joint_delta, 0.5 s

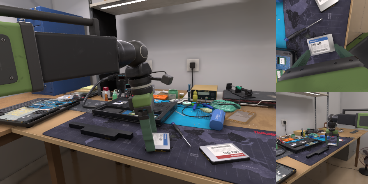R joints 59 145 -8 -86 60, 376 -602 21, -8 -14 -99, -88 47 1, 99. Torso joints 524. Camera -52 -419 272, 92 -31 -22, -33 -94 -5

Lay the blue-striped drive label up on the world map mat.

R500500500499505511
